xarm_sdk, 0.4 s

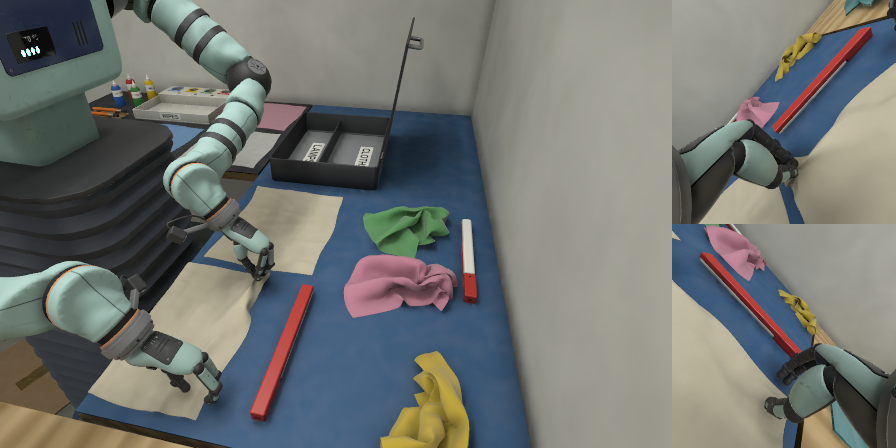R 391 -272 18, 6 0 -100, 100 1 6, 28, tips 13 22 104, 18 62 105, 4 62 105. L 386 -42 28, 3 0 -100, -100 -3 -3, 0, tips 12 -33 104, 18 -39 105, 6 -38 105. Base. Camera 662 -528 527, -21 79 -58, 97 25 0
right.set_servo_cartesian([391.0, -271.7, 18.1, 176.4, 0.0, 90.8])
right.set_gripper_position(291)
right.move_thumb(12.9, 21.6, 103.7)
right.move_index(17.6, 61.6, 105.3)
right.move_middle(3.5, 61.9, 105.2)
left.set_servo_cartesian([385.8, -42.0, 28.2, -178.5, 0.0, -88.3])
left.set_gripper_position(0)
left.move_thumb(11.9, -32.9, 103.8)
left.move_index(17.6, -39.2, 104.5)
left.move_middle(5.9, -37.8, 104.8)
base.move(0.0, 0.0, 0.0)

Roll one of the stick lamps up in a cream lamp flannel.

right.set_servo_cartesian([375.6, -271.6, 19.6, 177.1, 0.0, 91.0])
right.set_gripper_position(331)
right.move_thumb(12.9, 17.5, 104.0)
right.move_index(17.7, 62.1, 105.3)
right.move_middle(3.5, 61.7, 105.2)
left.set_servo_cartesian([385.9, -42.0, 27.9, -178.5, 0.0, -88.3])
left.move_thumb(15.4, -53.2, 95.0)
left.move_index(15.8, -25.6, 97.7)
left.move_middle(4.5, -31.7, 101.6)
base.move(-0.1, 0.0, 0.0)
